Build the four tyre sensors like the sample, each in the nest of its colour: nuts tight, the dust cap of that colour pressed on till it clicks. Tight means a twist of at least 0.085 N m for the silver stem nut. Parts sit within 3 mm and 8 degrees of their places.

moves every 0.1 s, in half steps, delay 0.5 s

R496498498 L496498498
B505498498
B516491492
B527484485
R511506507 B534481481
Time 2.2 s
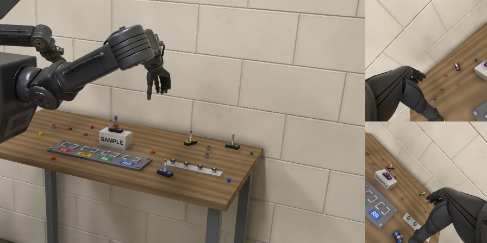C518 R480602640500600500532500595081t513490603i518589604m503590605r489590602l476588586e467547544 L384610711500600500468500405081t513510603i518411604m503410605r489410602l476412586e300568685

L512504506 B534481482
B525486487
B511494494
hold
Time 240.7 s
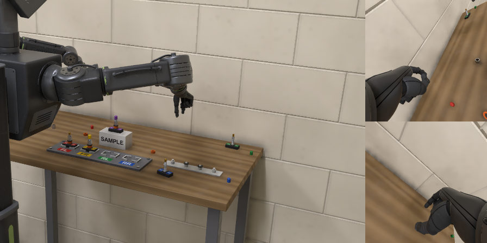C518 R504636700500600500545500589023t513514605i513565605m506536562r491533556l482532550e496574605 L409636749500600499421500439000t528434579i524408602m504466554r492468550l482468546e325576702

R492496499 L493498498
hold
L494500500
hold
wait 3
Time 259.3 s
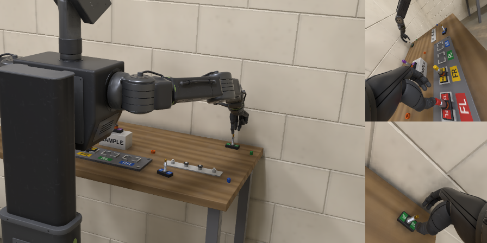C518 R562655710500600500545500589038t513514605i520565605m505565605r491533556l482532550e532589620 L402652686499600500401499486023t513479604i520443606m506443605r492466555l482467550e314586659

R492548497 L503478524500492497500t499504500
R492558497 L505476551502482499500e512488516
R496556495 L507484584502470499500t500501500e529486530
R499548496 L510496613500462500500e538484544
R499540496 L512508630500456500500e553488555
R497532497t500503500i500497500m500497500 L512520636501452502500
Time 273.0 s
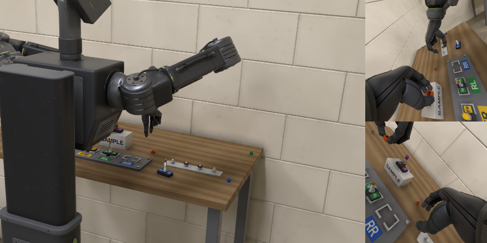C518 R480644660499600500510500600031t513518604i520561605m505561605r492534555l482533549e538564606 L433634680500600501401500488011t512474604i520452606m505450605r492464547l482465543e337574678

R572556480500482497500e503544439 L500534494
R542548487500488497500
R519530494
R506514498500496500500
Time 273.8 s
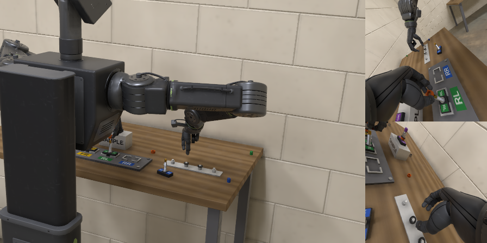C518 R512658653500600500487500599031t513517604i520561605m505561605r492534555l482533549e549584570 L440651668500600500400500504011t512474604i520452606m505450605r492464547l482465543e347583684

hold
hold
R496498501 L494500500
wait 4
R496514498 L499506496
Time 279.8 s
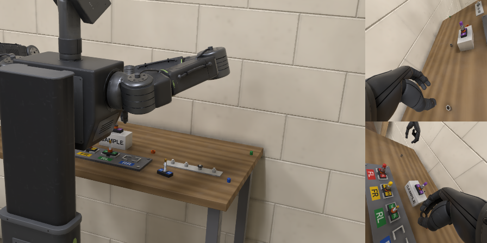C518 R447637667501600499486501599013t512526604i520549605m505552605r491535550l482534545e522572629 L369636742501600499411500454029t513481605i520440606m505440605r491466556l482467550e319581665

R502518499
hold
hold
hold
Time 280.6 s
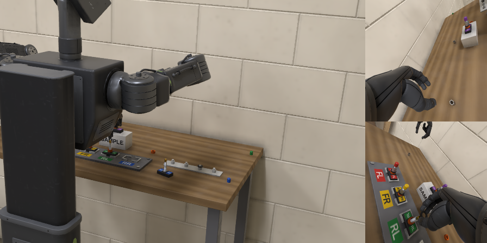C518 R439651669500600500486500599013t512526604i520549605m505552605r491535550l482534545e513579637 L368636744500600500412500453029t513481605i520440606m505440605r491466556l482467550e320580666

hold
R505500496
hold
L502496496
hold
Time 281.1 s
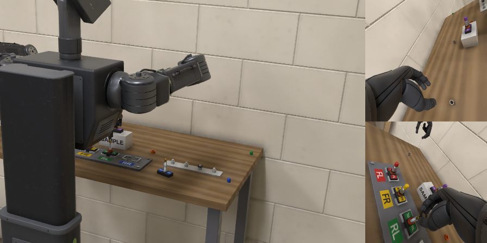C518 R439651669500600500486500599013t512525604i520549605m506552606r491535550l482534545e513579637 L368636744500600500412500453029t513481605i520440606m505440605r491466556l482467550e320580666

hold
Lt500501500i500499500
Rt501507499 Lt500506501i499492501m500507496
Lt500516501i497482501m499518483
Lt500524499i496478499m500523467
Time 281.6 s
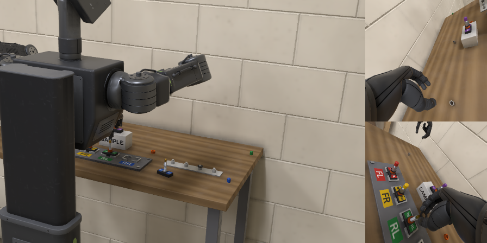C518 R439651668500600500486500599013t512525604i520549605m506552606r491535550l482534545e513579637 L368636743500600500412500453029t513481605i520440606m505440605r491466555l482467550e320580666

Lt500523498i495480497m500516466
Lt500516497i495488497m501505476
Li497494498
Lm500500496
Lt500501500m500500498
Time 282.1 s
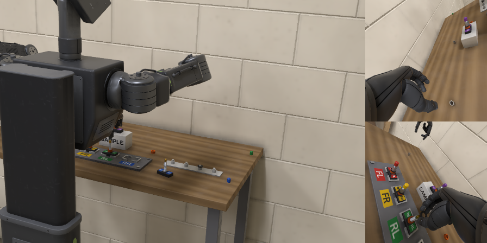C518 R439651668500600500486500599013t513525605i520549605m506552605r491535550l482534545e513579637 L368636743500600500412500453042t513495606i517423607m504458588r491466555l482467550e320580666

hold
R500504497 L502506496t500489502i500511502
R497512497 L502520496t500486502i500517502
R496520495 L502544496t500488501i500516501
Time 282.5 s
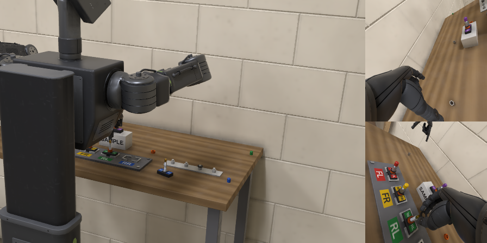C518 R439651668500600500486500599013t513525605i520549605m506552605r491535550l482534545e513579637 L368636743500600500412500453061t512511603i513411604m505463563r491466556l482467550e320580666

R497522497 L500570497t500490500i500512500
R500522497 L500588497t500491500i500511500
R500522497 L500594497t500489500i500511500
R500526497 L500584497t500490500i500505500
R500532497 L502566496t500492500i500504500
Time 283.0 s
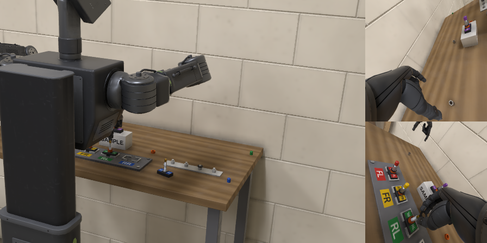C518 R439653668500600500486500599013t513525605i520549605m506552605r491535550l482534545e513581637 L368639743500600500412500453041t513499605i513426606m505463563r491466556l482467550e320581666

R500536497e491520505 L502542496t500500499i500504499
R502536496e493520504 Lt500497499i500508499m500500497r500500498l501500498
R502528496t500504499i500499500m500497499 Lt500500499i500501500m501500500r501500500l501500500
R500516497t500499500i500499500m500499500 L500500497t500494500i500503500m500500499r500500499
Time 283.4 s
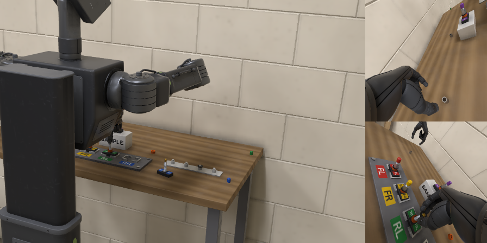C518 R439657668500600500486500599013t513525605i520549605m506552605r491535550l482534545e512584638 L368654743500600500412500453024t513487605i513438605m505463563r491466556l482467550e323586669

R500508497i500501500m500501500 Lt500499500i500497500m500500502r500500501
Rt500498500i500502500m500502500 Lt500499500
Rt500498500i500503500m500503500 Lm500500501
Rt500497500i500504500m500503500
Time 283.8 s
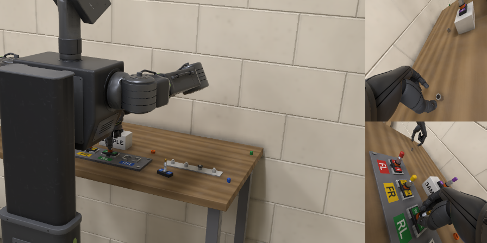C518 R439663668500600500486500599013t513525605i520549605m506552606r491535550l482534545e511587638 L368660743500600500412500453018t513484604i513443605m505463561r492466554l482467549e323589669

Rt500495500i500507500m500506500r500500502l500500501
Rt500497499r500499503l500499503
Ri500505500m500503499r501498503
Rr500499503l501499503
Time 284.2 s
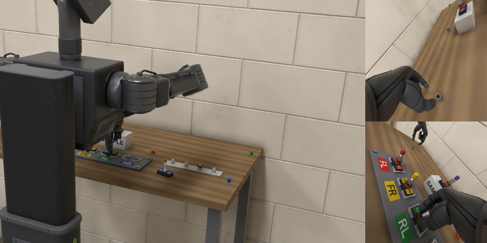C518 R439664668500600500486500599017t513523605i520551605m506554606r491535550l482534545e511588638 L368660743500600500412500453017t513482604i513441605m505463563r492466555l483467550e324589669

Rr500500502
hold
R502490499r500501501l500500501
R502476499l500500501
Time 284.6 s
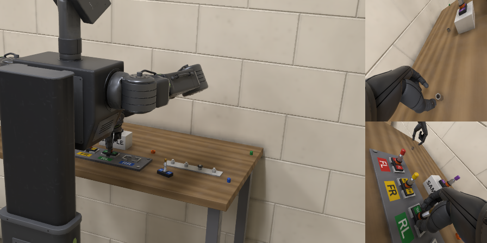C518 R439664668500600500486500599027t513519604i520558605m506559606r491534553l481533547e511588638 L368660743500600500412500453017t513482604i513440605m505463563r492466555l483467550e324589669

R502462496r500500501
R502450496
R500444497
R502444499500498500500
R510444494503492500500e519454486
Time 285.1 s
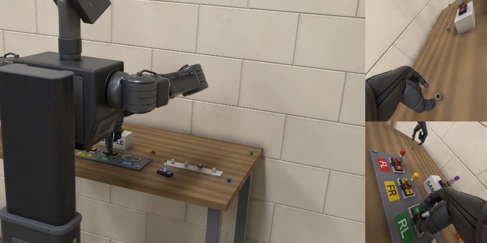C518 R439663668500600500486500599028t513519604i520559605m506559605r492534555l482533549e511587638 L368660743500600500412500453017t513482604i513440605m505463563r492466555l483467550e324589669

R527448485505482503500e541454467
R546454473510472505500
R564464463511464506500
R577476457512460505500
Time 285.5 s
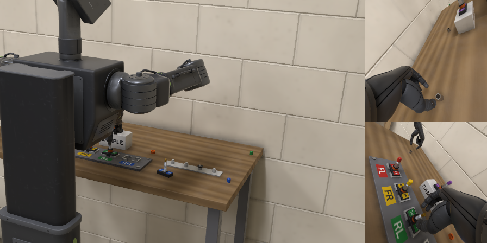C518 R439654668500600500486500599028t513519604i520559605m506559605r492534556l482533550e513582637 L368660743500600500412500453017t513482604i513440605m505463563r492466555l483467550e324589669

R584486454512458505500
R586496452512458505500e593490375
R584504451514458507500
R580514455512460508500e567510370
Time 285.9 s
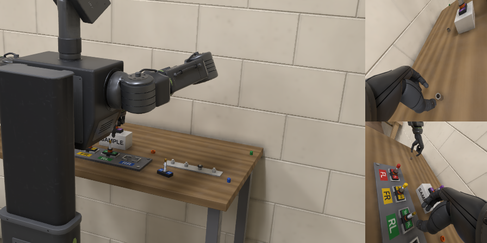C518 R443647666498600504476496597028t513519604i520559605m506559605r492534556l482533550e518576633 L368660743500600500412500453017t513482604i513440605m505463563r492466555l483467550e324588669

R572524458511462506500e552526380
R558530469510468505500e535526412 Le503496503
R537530479508476503500
R519524489505484503500
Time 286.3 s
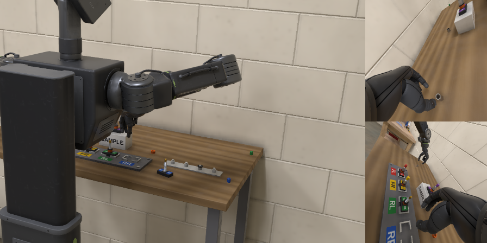C518 R459645659493599511451487586028t513519604i520559605m506559605r492534556l482533550e538574610 L368660743500600500412500453017t513482604i513440605m505463563r492466555l483467550e324588669

R508516493
hold
hold
hold
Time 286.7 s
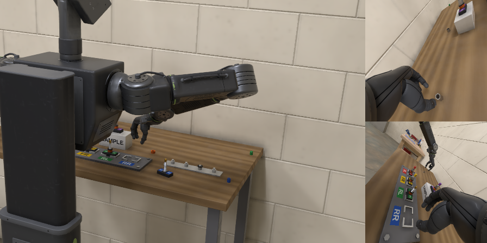C518 R468649654487598514437481575028t513519604i520559605m506559605r492534556l482533550e545577595 L368660743500600500412500453017t513482604i513440605m505463563r492466555l483467550e324589669

hold
hold
hold
R500498500
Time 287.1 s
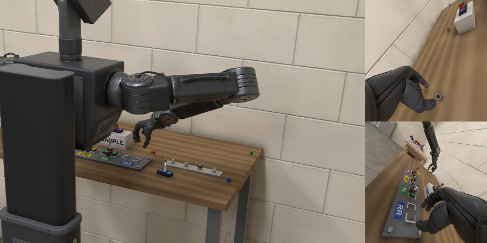C518 R469652653486598515433479572028t513519604i520559605m506559605r492534556l482533550e546579592 L368660743500600500412500453017t513482604i513440605m505463563r492466555l483467550e324588670

hold
hold
R499500498
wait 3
L502514496500498500500
L500530494
L500540494
L500542497
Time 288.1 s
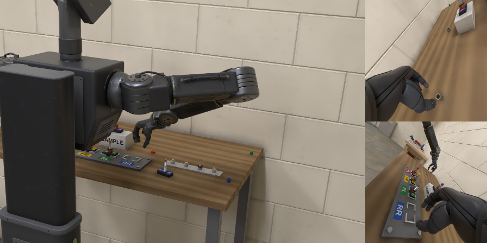C518 R469652653486598515433479572028t513519604i520559605m506559605r492534556l482533550e546579592 L368660743500600500412500453017t513482604i513440605m505463563r492466555l483467550e324588670

L500538497
L500534497
hold
L500510497
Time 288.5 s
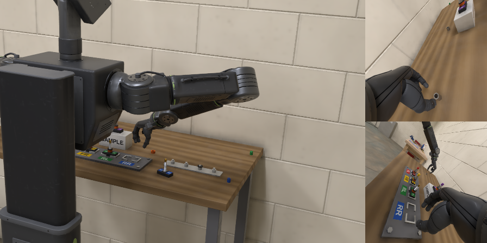C518 R469652653486598515433479572028t513519604i520559605m506559605r492534556l482533550e546579592 L368664743500600500412500452017t513482604i513440605m505463563r492466555l483467550e324590670

L500502497501498502500
Lt500498500i500501500
Lt500496500i500503500
hold
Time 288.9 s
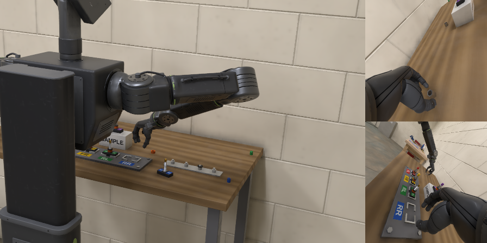C518 R469652653486598515433479572028t513519604i520559605m506559605r492534556l482533550e546579592 L368670743500600500412500452017t513482604i513440605m505463563r492466555l483467550e326593671

Lt500496500i500503500
Lt500497500i500503500
Lt500497500i500503500
Lt500497500i500503500
